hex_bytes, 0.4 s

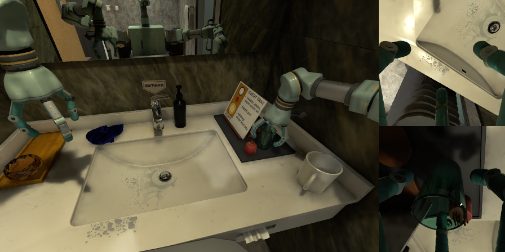R 316 435 528, -7 99 12, -49 7 -87, 80, tips 0 -48 146, 41 24 147, -42 24 146. L -327 250 335, 0 100 0, 16 0 99, 88, tips 0 52 147, 45 -26 147, -45 -26 147. Base. Head -10 36. Camera 503, 0 59 81, 100 0 0

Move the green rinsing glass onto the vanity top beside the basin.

7F77FF809800800800A248008D27FB7597A27F98A479D803800800800800800800615800800800800800800800800800800800800800800
